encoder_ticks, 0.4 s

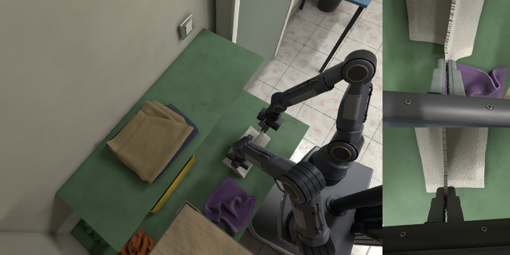R joints 12 21 9 122 -22 35 -64, 377 -203 884, 4 19 -98, 98 -21 0, 3. L joints -49 46 -27 101 -3 47 -68, 426 24 894, 1 7 -100, -99 14 0, 2. Torso joints 502. Base. Camera 374 346 2070, 26 -31 -91, -88 -47 -10
2181,2293,2147,3442,1803,2448,1316,3,1495,2573,1746,3198,2008,2579,1273,2,502,0,0,2048

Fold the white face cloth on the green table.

2189,2351,2141,3380,1798,2459,1303,0,1539,2633,1763,3117,2015,2605,1256,0,502,0,0,2048
